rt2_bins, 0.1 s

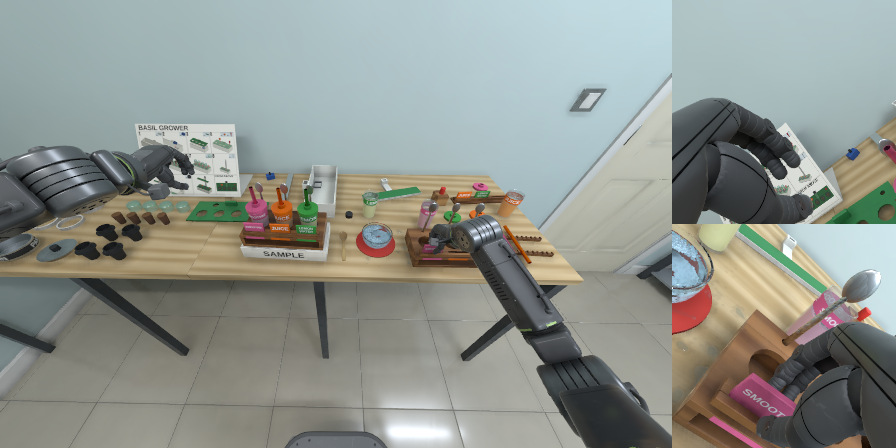R 586 -298 82, 6 1 -100, 100 -7 6, 17, tips 13 25 105, 20 54 106, 5 54 105, -8 33 54, -18 33 50. L 548 320 347, 52 -1 -86, -86 -1 -52, 20, tips 12 -23 105, 20 -56 105, 5 -56 105, -8 -34 56, -18 -33 50. Base. Head 0 43. Camera 136 1 600, 73 0 -68, 0 -100 0

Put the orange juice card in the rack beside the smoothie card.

0 128 128 128 128 128 128 203 128 128 128 128 128 128 128 128 128 128 128 128 128 128 128 128 128 128 128 128 128 189 128 128 128 128 128 128 128 128 128 128 128 128 128 128 128 128 128 128 128 128
